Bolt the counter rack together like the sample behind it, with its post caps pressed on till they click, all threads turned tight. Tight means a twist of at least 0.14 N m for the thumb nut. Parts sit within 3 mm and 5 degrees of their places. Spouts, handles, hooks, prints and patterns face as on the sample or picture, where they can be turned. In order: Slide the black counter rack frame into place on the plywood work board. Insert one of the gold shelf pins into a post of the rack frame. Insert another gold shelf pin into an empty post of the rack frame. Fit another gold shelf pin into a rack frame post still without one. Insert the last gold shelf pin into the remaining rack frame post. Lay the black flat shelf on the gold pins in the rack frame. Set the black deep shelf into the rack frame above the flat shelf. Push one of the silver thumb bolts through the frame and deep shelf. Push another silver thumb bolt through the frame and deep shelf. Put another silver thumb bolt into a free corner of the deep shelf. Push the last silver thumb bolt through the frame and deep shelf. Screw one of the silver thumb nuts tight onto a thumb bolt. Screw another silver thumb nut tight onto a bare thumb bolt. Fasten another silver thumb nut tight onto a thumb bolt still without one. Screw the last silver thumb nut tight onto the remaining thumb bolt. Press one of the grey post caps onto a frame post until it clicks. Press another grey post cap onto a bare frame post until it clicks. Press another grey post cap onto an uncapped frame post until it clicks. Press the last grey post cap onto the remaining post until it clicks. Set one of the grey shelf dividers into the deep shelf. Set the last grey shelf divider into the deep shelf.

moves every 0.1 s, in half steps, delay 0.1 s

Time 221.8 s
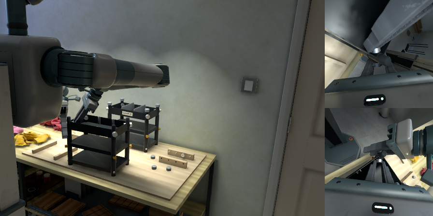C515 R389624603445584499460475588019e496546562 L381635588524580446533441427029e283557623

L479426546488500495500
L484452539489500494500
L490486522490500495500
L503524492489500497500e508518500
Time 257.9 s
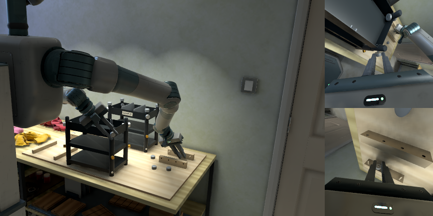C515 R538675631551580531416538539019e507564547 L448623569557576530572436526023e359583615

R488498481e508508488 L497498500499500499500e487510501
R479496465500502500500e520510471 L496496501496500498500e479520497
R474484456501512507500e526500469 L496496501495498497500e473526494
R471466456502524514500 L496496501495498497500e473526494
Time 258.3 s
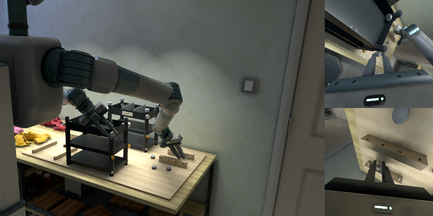C515 R536675628551580531416538539019e509564544 L447623569557577529572436527023e358585614

R463432450505540520500 L496496501495500497500e474526492
R448406436504550523500 L496498504495500497500e474526492
R436384429503556524500 Le475526493
R430376428503558524500 L496496501497500497500e478524490
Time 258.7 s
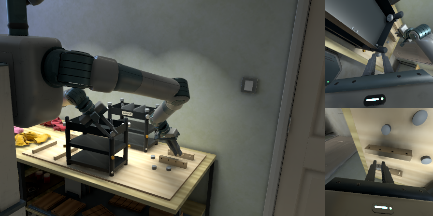C515 R529664618547585522424527559019e516558538 L447623570558577527571436529023e353590613

R424374434502558523500 L496496501497500497500
R421374439500558518500
R415374444499558517500
R412374450498560515500
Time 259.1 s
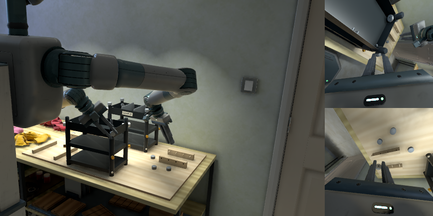C515 R516642607541591508446517583019e523546533 L447623570559576526570435530023e350593611

R406376455496560514500e493444519
R399378462495562512500e482432537
R390382470494566511500e472436547
R382388480494568508500e463446557 Le497498503
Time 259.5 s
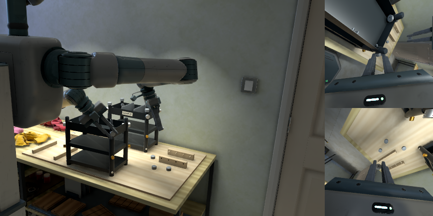C515 R500621599533594493478514597019e523536534 L447623570559576526570435530023e350593611

R376400488491570505500e451462568
R369418494490570504500e441472578
R367440501489570502500e433470579
R365464506489570499500e425484584
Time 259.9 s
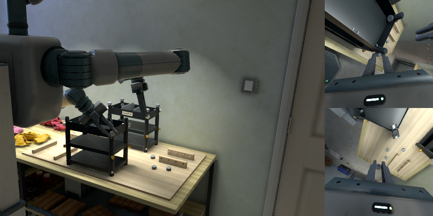C515 R479604597524594477519519596019e516527544 L447623570559576526570435530023e350593611

R369492504486570496500e424506579
R371518500485568495500e425524572
R380550489483566493500
R389572478484564491500
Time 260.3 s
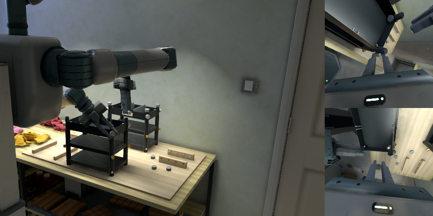C515 R456604597513591461557525578019e502526558 L447623570559576525570435530023e350593611

R406586461482562489500
R423590448484556488500
R449572443485546489500
R473550449488534492500
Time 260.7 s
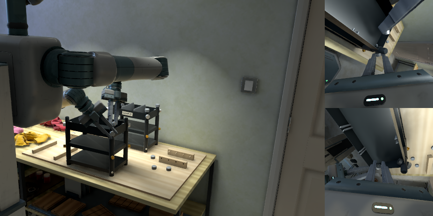C515 R440619590503586448583527549019e494538564 L447623570560576525570435530023e350593611

R489524467493520495500
R495508483
hold
hold
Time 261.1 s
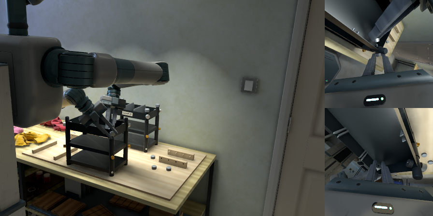C515 R438624585499583445589526538019e495543563 L447623570559576526570435530023e350593611

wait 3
R501500499 L500500497
hold
hold
R500498497
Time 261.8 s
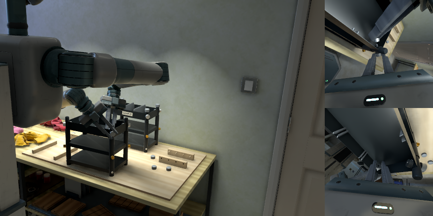C515 R439624585499583445589526538019e495543563 L447623570559576526570435530023e351593611

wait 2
R499498496e499496501
R499496493500498500500e500496500
R502496487e503498497
R504498483e507496496
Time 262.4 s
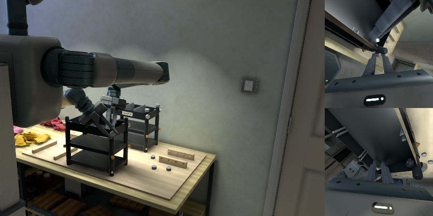C515 R439624584499583445589526538019e495543563 L447623570559576526570435530023e351593611

R505498482e507498496
R504498483
R502496490 L499498499
hold
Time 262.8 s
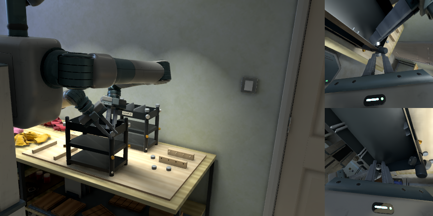C515 R440623582500583445588526539019e497542561 L447623570560576526570435530023e351594611

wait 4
R499498496
hold
hold
L499498499500500500510
L499498499500500500506
